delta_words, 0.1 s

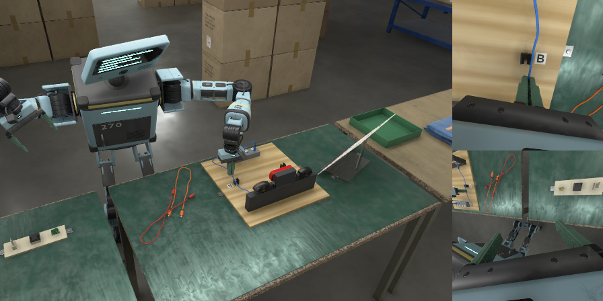R -620 732 1053, 39 91 10, -68 37 -63, 110. L 67 1045 1286, 2 100 -5, -94 0 -35, 3. Base. Camera 1897, 3 58 81, 100 -4 0

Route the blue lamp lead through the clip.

R right 0 L right 6 up 8 away 1 tipaway 3 ccw 7 tipleft 1 close 2 B500500500
